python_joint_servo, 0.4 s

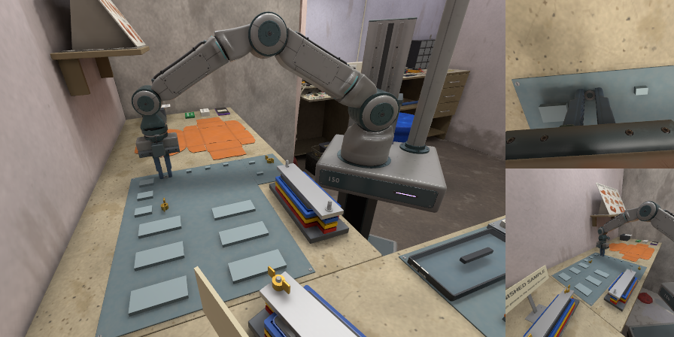R joints 60 52 10 68 -9 61 -95, 433 -525 12, 0 0 -100, -72 69 0, 15. Torso joints 419. Base. Camera 879 37 371, -77 -43 -47, -47 88 -4
arm.servo_j([1.046, 0.905, 0.177, 1.185, -0.165, 1.065, -1.664])
arm.gripper.move(0.015)
torso.move(0.419)
base.move(0.000, 0.000, 0.000)

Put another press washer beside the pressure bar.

arm.servo_j([1.026, 0.892, 0.181, 1.144, -0.163, 1.119, -1.657])
arm.gripper.move(0.013)
